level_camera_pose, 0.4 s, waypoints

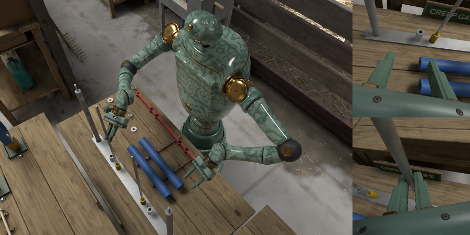R -317 1118 693, -38 58 -72, -89 0 46, 12. L 70 1216 517, -67 62 -42, -53 0 85, 52. Base. Camera 1443, 0 81 59, 100 -1 0
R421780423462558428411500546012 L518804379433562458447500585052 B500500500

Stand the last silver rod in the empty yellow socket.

R421784424462558428411500546000
